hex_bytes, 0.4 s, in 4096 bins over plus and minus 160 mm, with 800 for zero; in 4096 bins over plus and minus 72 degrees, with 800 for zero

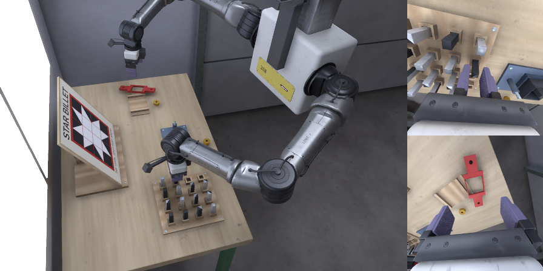R -237 895 1179, 0 100 0, 11 0 99, 94. L -31 961 670, 0 100 0, -28 0 96, 23. Camera 1034, 5 75 66, 100 -7 0

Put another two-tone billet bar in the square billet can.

8008008008008008000037FE8007EC800800800E71
